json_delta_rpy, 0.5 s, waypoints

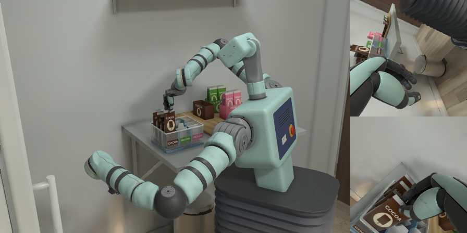R 478 -33 196, 7 -3 -100, 88 -48 8, 0, tips 12 33 104, 19 45 105, 5 45 105. L 433 376 21, 32 -16 -93, 23 97 -8, 13, tips 12 -27 104, 21 -53 105, 5 -52 105. Base. Camera -340 1252 701, 49 -80 -33, -86 -51 -2

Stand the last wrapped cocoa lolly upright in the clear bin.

{"right": {"position": {"x": -0.5, "y": -0.4, "z": -26.6}, "rotation": {"roll": -0.1, "pitch": 0.4, "yaw": -0.4}, "grip": 0.01, "thumb": {"thumb_x": 0.5, "thumb_y": 12.9, "thumb_z": -5.0}, "index": {"index_x": -0.7, "index_y": -6.2, "index_z": -2.5}, "middle": {"middle_x": 0.0, "middle_y": -6.0, "middle_z": -3.2}}, "left": {"rotation": {"roll": 0.2, "pitch": -0.2, "yaw": 0.0}, "thumb": {"thumb_x": -0.1, "thumb_y": 0.0, "thumb_z": 0.0}, "index": {"index_x": 0.0, "index_y": -0.1, "index_z": 0.0}, "middle": {"middle_x": 0.0, "middle_y": -0.2, "middle_z": 0.1}}, "base": {"forward": 0.0, "left": -0.2, "turn_left": 0.0}}
